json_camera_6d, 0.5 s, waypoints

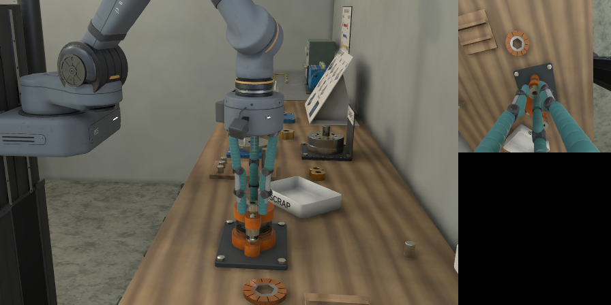R 42 92 900, 0 96 28, -91 12 -40, 26. Base. Camera 1295, 0 -96 -28
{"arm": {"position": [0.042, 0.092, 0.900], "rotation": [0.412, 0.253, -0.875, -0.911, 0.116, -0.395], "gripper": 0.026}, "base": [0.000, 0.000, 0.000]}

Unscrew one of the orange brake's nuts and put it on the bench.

{"arm": {"position": [0.042, 0.090, 0.899], "rotation": [0.633, 0.209, -0.745, -0.774, 0.176, -0.608], "gripper": 0.000}, "base": [0.000, 0.000, 0.000]}
